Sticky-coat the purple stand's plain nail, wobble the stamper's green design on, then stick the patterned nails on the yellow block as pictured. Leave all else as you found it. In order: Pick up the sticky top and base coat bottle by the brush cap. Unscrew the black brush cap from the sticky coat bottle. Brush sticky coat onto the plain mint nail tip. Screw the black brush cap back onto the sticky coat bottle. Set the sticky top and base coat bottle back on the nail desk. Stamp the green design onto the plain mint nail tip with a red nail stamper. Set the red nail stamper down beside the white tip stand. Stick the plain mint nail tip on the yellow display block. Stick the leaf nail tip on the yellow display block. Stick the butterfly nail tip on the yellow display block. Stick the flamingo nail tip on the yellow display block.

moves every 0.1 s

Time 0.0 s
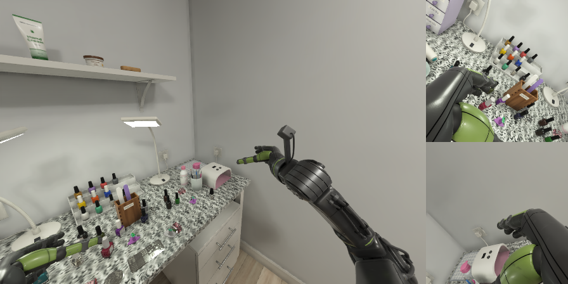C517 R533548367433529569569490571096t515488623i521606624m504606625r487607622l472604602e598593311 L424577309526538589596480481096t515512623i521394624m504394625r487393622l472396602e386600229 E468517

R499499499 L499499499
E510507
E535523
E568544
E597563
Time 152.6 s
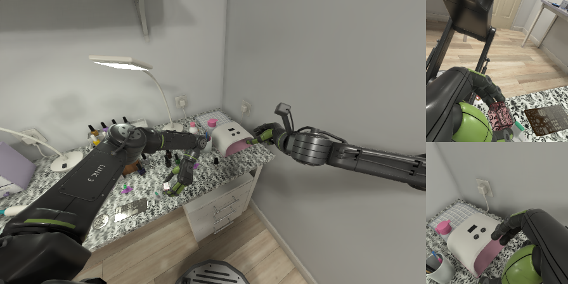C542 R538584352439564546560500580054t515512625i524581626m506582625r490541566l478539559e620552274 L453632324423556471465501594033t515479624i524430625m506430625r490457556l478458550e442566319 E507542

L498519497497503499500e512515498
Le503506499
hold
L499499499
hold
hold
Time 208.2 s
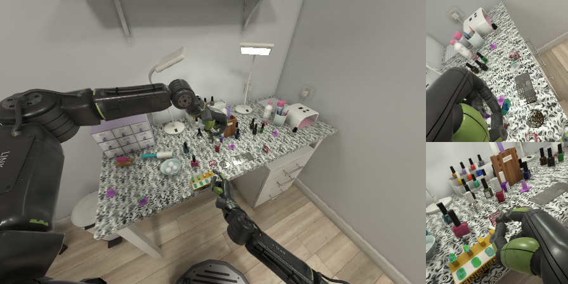C542 R497639333429551548547485587000t533578595i529610621m505540564r490537559l478537555e580629243 L503592358504600501413504451000t517461606i519449608m506456568r490459560l478460554e414540311 E507542

L491521493502530502500e493523500
L491529492502530502500
L492539492502530501500
L492552493502529501500
L493560494502527502500t500497499e513537505
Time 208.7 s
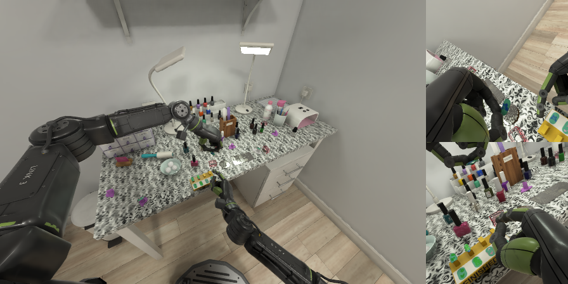C542 R497639333429551548547485587000t533578595i529610621m505540564r490537559l478537555e580629242 L499614354502600502400502504000t517461606i519449608m506456568r490459560l478460554e413557312 E507542

L494562494502525502500i500503498m500500499e516534504
L495557495501522501500i501503498r500500499l501500499e517532502
L497545496501514500500t501496499m500499498r500499499e513526500
L499529498501506500500t501497499r500499498l500499499
L500513499t501498499i500502499r500500499
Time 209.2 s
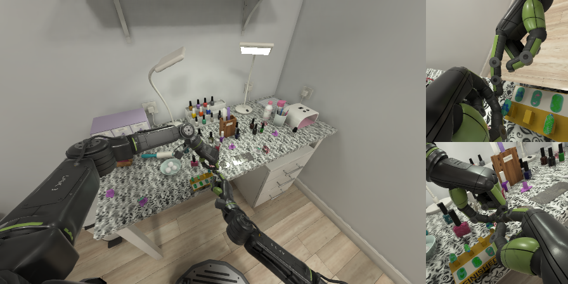C542 R497639333429551548547485587000t533578595i529610621m505540564r490537559l478537555e579629242 L497638352502600502405501531000t517461606i520449608m506456566r490458559l479460554e420572313 E507542

Lm500500501r500500501
Lt500498499l501501501
hold
Lm500500501
hold
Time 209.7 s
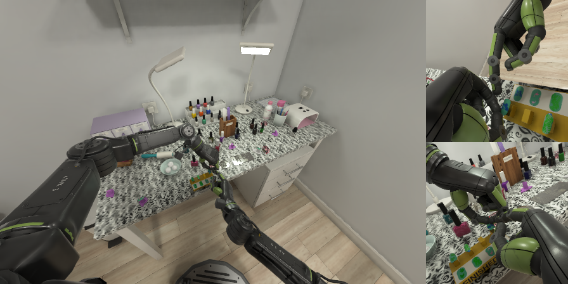C542 R497639333428551548547485587000t533578595i529610621m505540564r490537559l478537555e580629242 L497639352502600502405501531000t517461606i519449608m506456567r490458560l479460554e420573313 E507542

hold
hold
L500499499l500500501
R501499499 L501499499
R502499499
Lr500501500
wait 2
R499501500 L500502499502500501500
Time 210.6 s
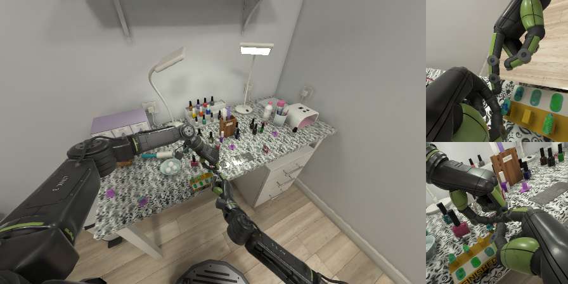C542 R497639333429551548547485587000t533578595i529610621m505540564r490537559l478537555e580629242 L497639352502600503405501531000t517461606i519449608m506456567r490459560l479460555e420573313 E507542

R497502502 L500505500503499502500
R495502504 L500504500
R492502505 L500503499
R491502505
R493501504 L501500499
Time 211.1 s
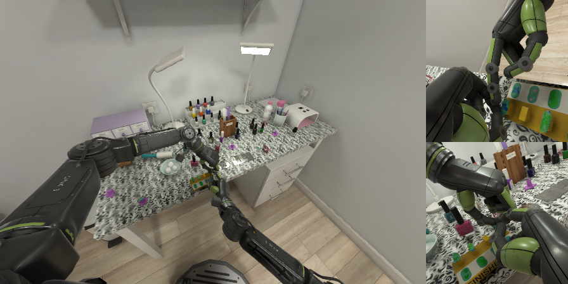C542 R493641336428551548547485587000t533578595i529610621m505540564r490537559l478537555e576629244 L497641352500600505405499530000t517461606i519449608m506456567r490459560l479460555e420573313 E507542

R496502502
R499503500
R501503499i499499501
R501503500i498498501
Ri497498501 Lt500500499i500499499m500500502r500500502l500500501
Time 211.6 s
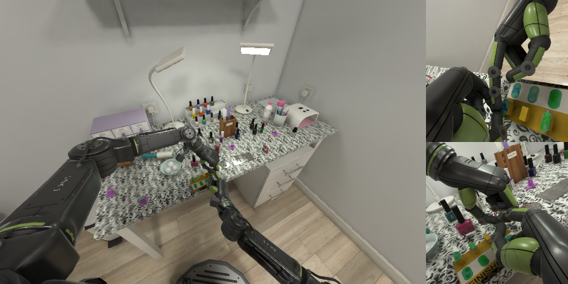C542 R493642336429550549547484587000t533578595i531611621m505540564r490537559l478537555e575630244 L497642353500600505405499530000t517461606i519449608m506456567r490459560l479460555e421574313 E507542

Lt500504500i499493500m500502504r499500503l500501502
R500502499i496498501 Lt500506500i498490500m500501504r499500504l501502503
Ri496498501 Li498490501m500501504l501501503
R500501499499500500500 Li499493500r500500502
Ri498499500 Li500497500m500500502r500500502
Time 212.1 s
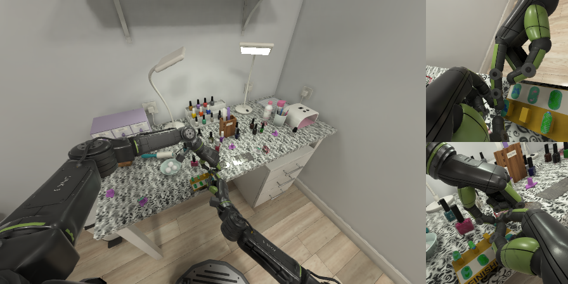C542 R493642336429551549548484586000t533578595i528610622m505540564r490537559l478537555e574630244 L497642352500600505405499530004t517467606i518438608m506457573r490459565l479461559e421574313 E507542

R500498499 L499497499i500500499m500499501
R501496499 L500495499i500501500l500500501
R506493496e509497502 L500490500
R511490492 L500486500i500501500
R515487489i501500500 L500485499
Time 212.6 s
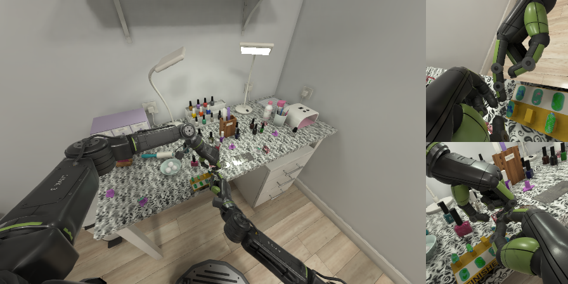C542 R495640334429551548548485587000t533578595i527609622m505540564r490537559l478537555e578629244 L497638352500600505405499530005t517467606i518438608m506457574r490459566l479461560e420572313 E507542

R518488487i502501500 L500488499
R512492491 L500493499r500501500
L501497499
R500499500
hold
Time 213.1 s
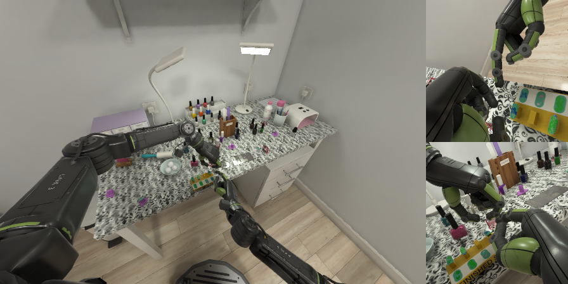C542 R500637331429551548548485587000t533578595i529610622m505540564r490537559l478537555e583628241 L497635352500600505405499530005t517467606i518438608m506457574r490460566l479461560e419571313 E507542

hold
hold
R492504504
R484509509
R484508510e485503511
R489506507
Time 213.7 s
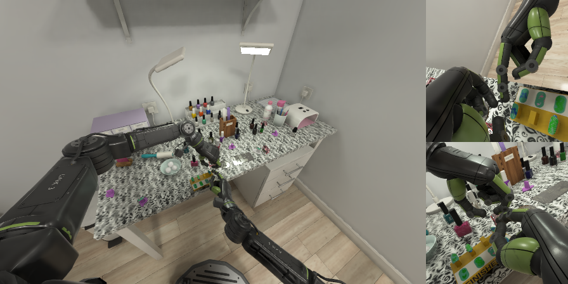C542 R495640335429551548548485587000t533578595i529610622m505540564r490537559l478537555e577629244 L497635352500600505405499530005t517467606i518438608m506457574r490460566l479461560e419570313 E507542

R494504503
R498503501
R500503500
R501502499
R501501499
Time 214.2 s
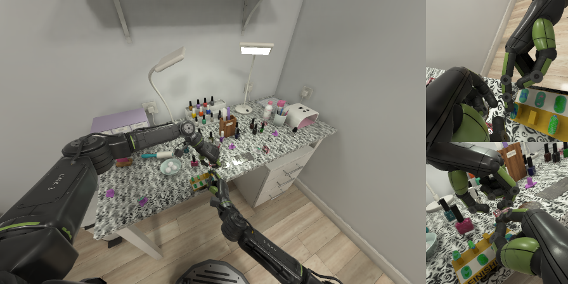C542 R493642336429551548548485587000t533578595i529610621m505540564r490537559l478537555e575630244 L497635352500600505405499530005t517467606i518438608m506457574r490460566l479461560e419570313 E507542

hold
R500498499
R501495498
R505491496
R510489493
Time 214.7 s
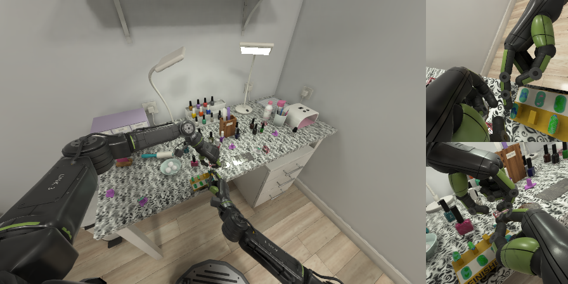C542 R494641335429551548548485587000t533578595i529610621m505540564r490537559l478537555e576629244 L497635352500600505405499530005t517467606i518438608m506457574r490460566l479461560e419570313 E507542

R515489489
R518489487
R512493491
hold
hold
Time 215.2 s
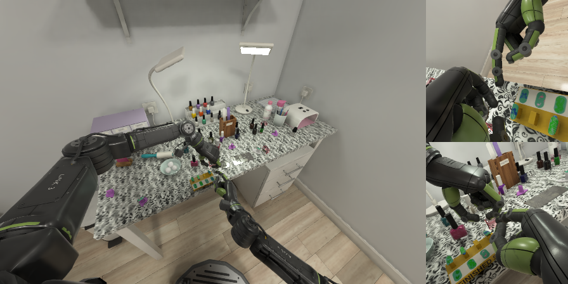C542 R500637331429551548548485587000t533578595i529610621m505540564r490537559l478537555e582628241 L497635352500600505405499530005t517467606i518438608m506457574r490460566l479461560e419570313 E507542

hold
hold
hold
E509500
E532500
E562500
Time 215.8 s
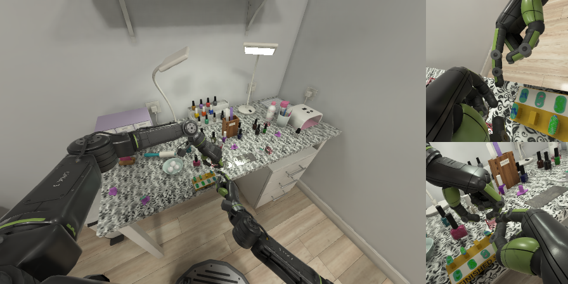C542 R502637331430551550549485586000t533578595i529610621m505540564r490537559l478537555e583628239 L499635352500600505405499532005t517467606i518438608m506457574r490460566l479461560e421570315 E508542

E583500
E584500
E561500
hold
hold
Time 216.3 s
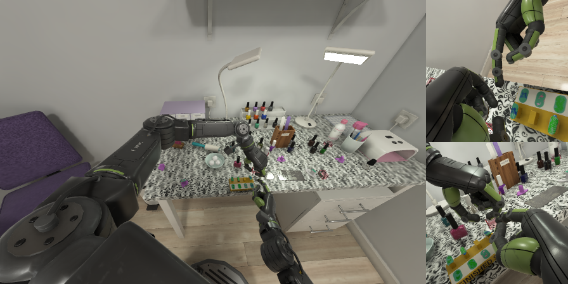C542 R540637323454551573578485560000t533578595i529610621m505540564r490537559l478537555e580628207 L546635344502600504424499566005t517467606i518438608m506457574r490460566l479461560e459570339 E530542

hold
hold
hold
hold
R484493496497493500500e511495510 L481485498499493500500t500502501i500498500
R466489494493486500500 L462472497498485500500t500510502i499491500e449479503
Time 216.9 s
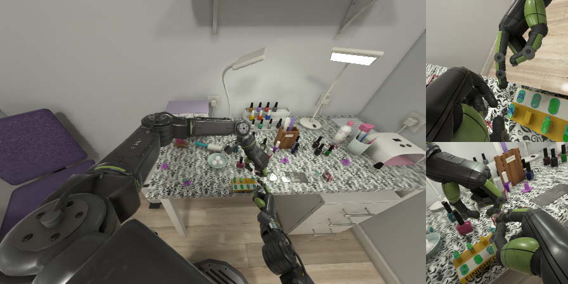C542 R538636322452552570577486563000t533578595i529610621m505540564r490537559l478537555e581627207 L544633343502600504423499564005t517467606i518438608m506457574r490460566l479461560e456569340 E531542

R452492497490483499500 L448473497497481500500e438478498
R443498501489481499500 L442483496496480501500
R439500503489480499500 L439491497496480501500t500502499
R440500504489479499500e491491547 L439495497497481501500
R441500504489479500500e489488550 L439498497497482501500
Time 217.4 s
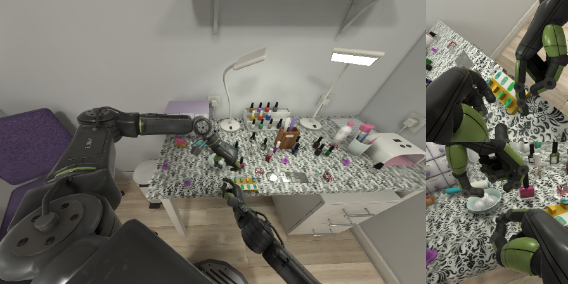C542 R505635321432565534546502589000t533578595i529610622m505540564r490537559l478537555e581624229 L510624341501600498404501527019t517477607i517429608m506456574r490460566l479461560e421561332 E531542

R442501503489480500500e483486548 L440500497496482501500
R443502503490482500500e477486544 L440504497496481502500
R447504503492484500500e475486539 L441507497497480502500
R458509501495490500500e481487530 L443515496497480501500
R472512501e488489521 L448521497497481501500
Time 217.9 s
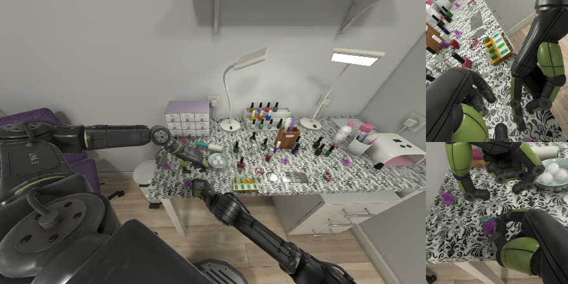C542 R477639322426568505520516597000t533578595i529610622m505540564r490537559l478537555e570617251 L478629339501600492401501490019t517477607i517429608m506456574r490460566l479461560e394557310 E531542

R487509500500500500500e494494511 L465526498497487501500
L483527498499493501500
L495517499
L500505500
hold
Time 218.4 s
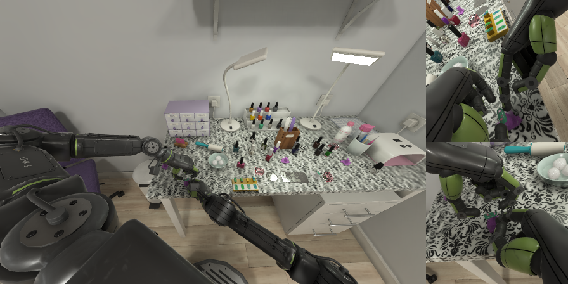C542 R475640322427568505521516597000t533578595i529610622m505540564r490537559l478537555e569615253 L471638338501600490402500480019t517477607i517429608m506456574r490460566l479461560e390556305 E531542

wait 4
L502499499
hold
hold
hold
R499502500 L500502499
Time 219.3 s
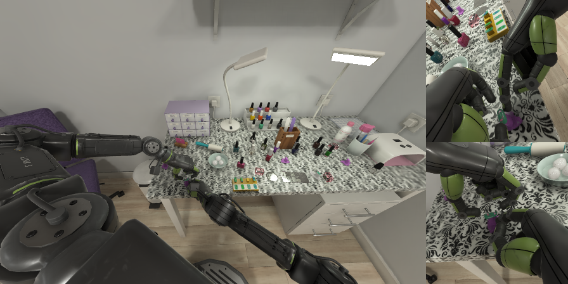C542 R475640322426568505521516597000t533578595i529610622m505540564r490537559l478537555e569615253 L471639338501600490402499481019t517477607i517429608m506456574r490460566l479461560e390556305 E531542

R497505500500499500500e500496505 L500505498
R498506499e502494506 L500506499499499500500
R500504499e502495505 L501504500
R501502499e501497503 L501501499
hold
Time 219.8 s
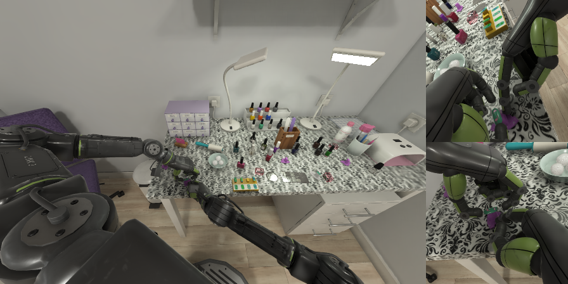C542 R474643322426568504520515597000t533578595i529610621m505540564r490537559l478537555e570613255 L471641338501599489402499480019t517477607i517429608m506456574r490460566l479461560e391557306 E531542

hold
L501499499t500495500i500505500
hold
Li501505500
Lt500502500i501505500
Li501505500
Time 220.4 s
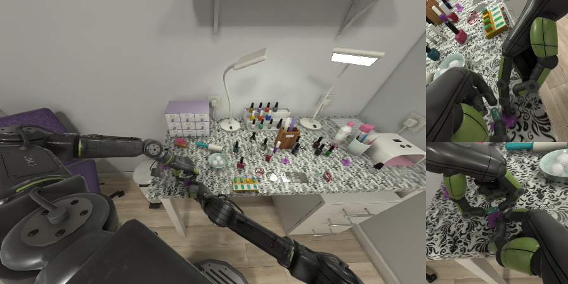C542 R474643322427568504520515597000t533578595i529610621m505540564r490537559l478537555e570613255 L471641338501599489402499480012t517473607i518435608m506456574r490460566l479461560e391557306 E531542

Ri499499500 Li501505500
Li500505500
Ri498499500 Lt500498499i500502499l500499499
Lt500495499i500502498m500500497r500500497l501500498
Lt500497499i500500498l501500497
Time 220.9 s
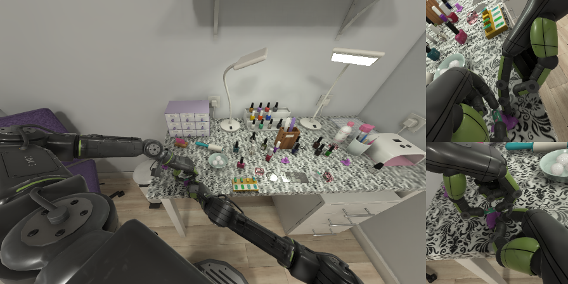C542 R474643322427568504520515597000t533578595i529610621m505540564r490537559l478537555e570613255 L471641338501599489402499480010t517473606i518440608m506456573r490460565l479461559e391557306 E531542

Lt500498499i500502499m500500497r500500497l501500497
Lt500499500m500500497r500499497
L501497499l500499498
L500495499t500498500m500500498
L500494499i500502500r500499499
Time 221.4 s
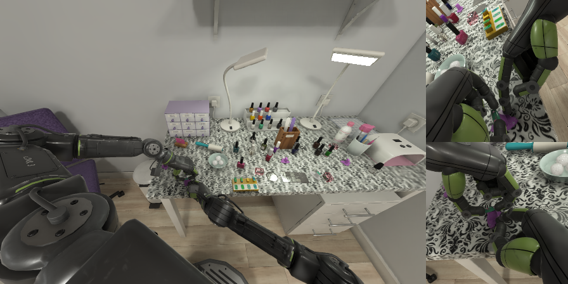C542 R474643322427568505520515597000t533578595i529610621m505540564r490537559l478537555e570613255 L471641338501599490402499480008t517471606i518441607m507456569r490459561l479460555e391557305 E531542

L501493499t500498499
L501492500i500503499
hold
hold
Lt500498499
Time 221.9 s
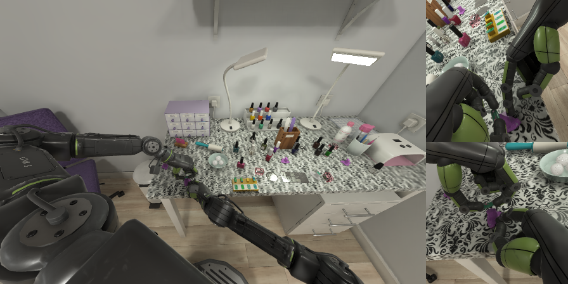C542 R474643322427568505520515597000t533578595i529610621m505540564r490537559l478537555e570613255 L471638338502599490402499480007t518470606i518441608m507456568r490459561l479460555e390556305 E531542

Li501504499
Ri498499501 Lm500500499r500500499
Lt500498499l500500499
hold
Lt500497499
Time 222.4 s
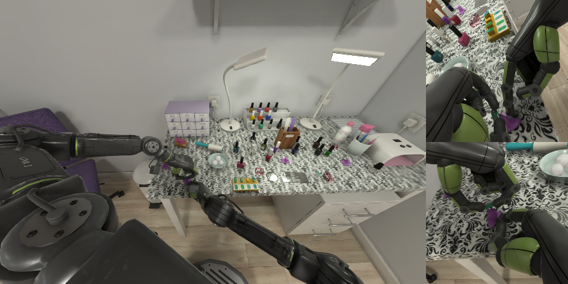C542 R474643322427568505520515597000t533578595i529610622m505540564r490537559l478537555e570613255 L471638338501599490402499480006t518470607i519441609m507456567r490459560l478460554e390556305 E531542

R502498500 L502496500i501505498
R509489499 L512485506500496500500t500497498m500500499r500499499
R518478499 L524473513500491500500l500499499
R532472499500500502500i501500500 L536467520501487501500t499497498i500506497
R544470500499499503500e540482497 L545467524501483501500m500499499
